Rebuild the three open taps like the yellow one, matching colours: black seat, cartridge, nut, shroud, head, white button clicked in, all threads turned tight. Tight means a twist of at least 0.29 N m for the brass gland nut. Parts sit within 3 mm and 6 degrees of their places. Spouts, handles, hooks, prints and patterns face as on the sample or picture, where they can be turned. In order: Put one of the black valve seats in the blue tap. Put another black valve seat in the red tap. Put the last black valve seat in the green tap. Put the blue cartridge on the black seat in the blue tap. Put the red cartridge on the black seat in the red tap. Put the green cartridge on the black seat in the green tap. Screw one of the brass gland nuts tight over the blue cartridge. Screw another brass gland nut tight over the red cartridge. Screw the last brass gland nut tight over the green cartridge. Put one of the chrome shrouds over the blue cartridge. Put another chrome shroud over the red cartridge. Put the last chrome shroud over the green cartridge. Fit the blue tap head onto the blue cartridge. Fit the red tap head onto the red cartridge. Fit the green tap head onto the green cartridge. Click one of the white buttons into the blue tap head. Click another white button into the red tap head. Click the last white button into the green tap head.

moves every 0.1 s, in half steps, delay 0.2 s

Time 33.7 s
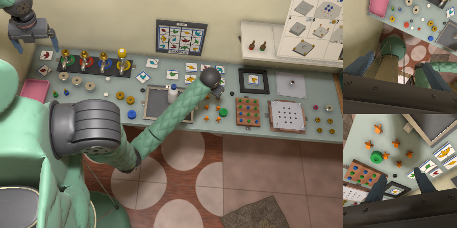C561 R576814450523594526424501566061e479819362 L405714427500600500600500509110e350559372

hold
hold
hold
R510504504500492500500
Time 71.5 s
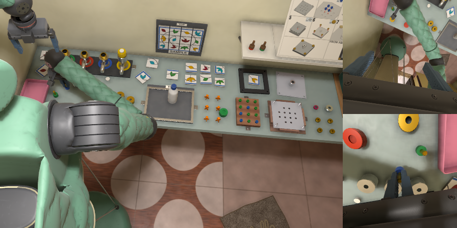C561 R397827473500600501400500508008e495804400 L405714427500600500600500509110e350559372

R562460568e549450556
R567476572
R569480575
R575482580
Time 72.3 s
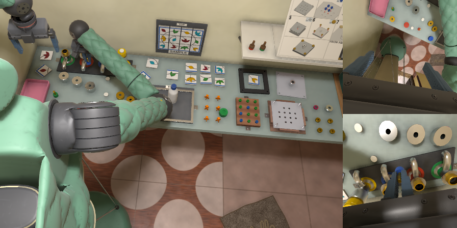C561 R424818502500600500400500508008e512788415 L405714427500600500600500509110e350559372

R552498555
R533504537
R522508524
R509506508
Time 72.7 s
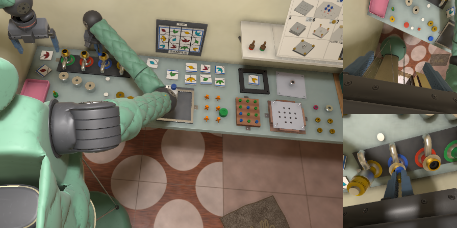C561 R436818515500600500400500508008e515784419 L405714427500600500600500509110e350559372

hold
hold
hold
hold
R499506499
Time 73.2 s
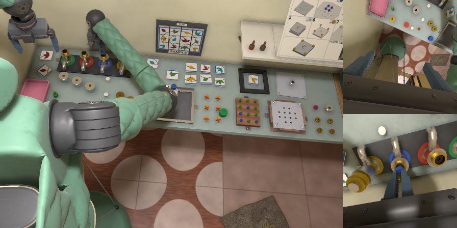C561 R437819516500600500400500508008e515783419 L405714427500600500600500509110e350559372

R499514499
R499514499
R497512497
R497512497
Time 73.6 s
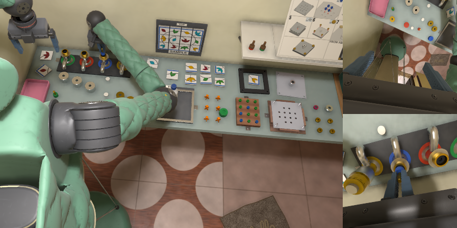C561 R437821516500600500400500508008e515784418 L405714427500600500600500509110e350559372

R497514497
R499514499
R499514499
R499516499
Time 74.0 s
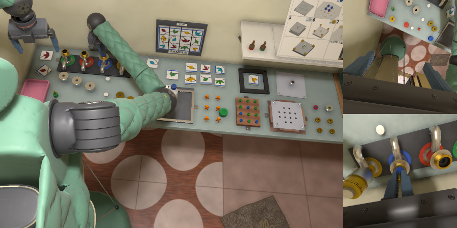C561 R437824516500600500400500508008e515785418 L405714427500600500600500509110e350559372

R499520499
R499522499
hold
hold
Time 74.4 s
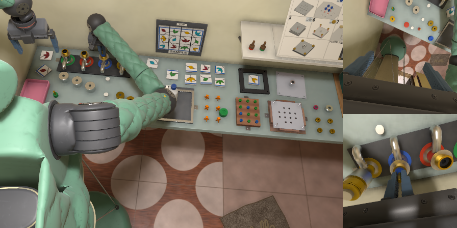C561 R437825516500600500400500508008e514785418 L405714426500600500600500509110e350559372

R500512497
R500504497
R500500497
R497498497500500500518
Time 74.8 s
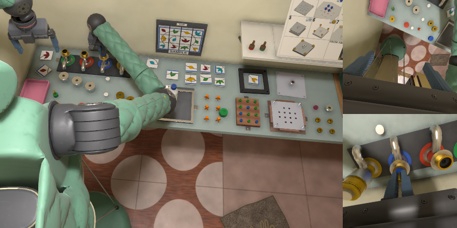C561 R437825516500600500400500508008e514785418 L405715427500600500600500509110e350559373

hold
hold
hold
R500492497
